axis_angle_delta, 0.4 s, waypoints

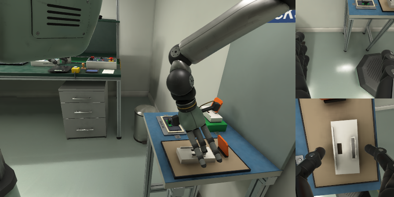R 361 -334 74, 24 -34 -91, -80 -60 1, 69, tips 0 -44 144, 23 103 129, 0 42 146, -23 98 133. L 349 352 264, 46 -69 -55, -83 -56 0, 126, tips 0 76 145, 23 -74 147, 0 -74 147, -23 -74 147. Base. Camera -137 -392 425, 81 43 -40, 50 -87 7

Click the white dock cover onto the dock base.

right position: -0.4 0.0 -4.3; rotation: 0.78 0.63 -0.04 0.7; gripper: 6.9; thumb: 0.0 0.0 0.0; index: 0.0 0.0 0.0; middle: 0.0 0.0 0.0; ring: 0.0 0.4 -0.4
left position: 0.0 0.0 0.0; rotation: 0.55 -0.83 0.10 0.1
base: 0.0 0.0 0.0
